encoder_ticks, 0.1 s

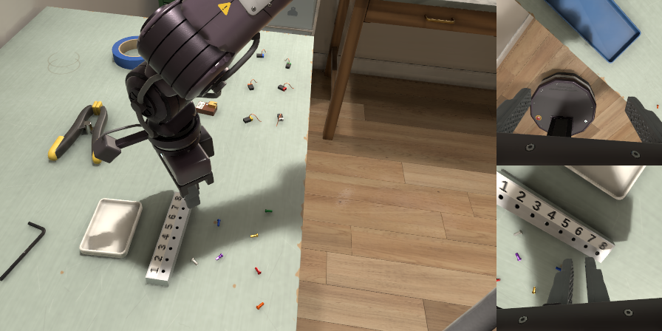R joints -33 135 -7 93 -46 36 -63, 428 -511 56, -10 -1 -100, 1 -100 0, 13. L joints 130 -15 -123 58 -75 55 159, 522 -83 228, 0 0 -100, 0 -100 0, 110. Torso joints 653. Camera 569 -122 545, -37 -59 -72, -87 49 5
1672,3582,1973,3102,1529,2462,1326,13,3525,1876,653,2712,1196,2670,3862,110,653

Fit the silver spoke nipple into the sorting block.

1682,3581,2005,3141,1515,2415,1078,10,3524,1876,654,2713,1197,2669,3863,110,654
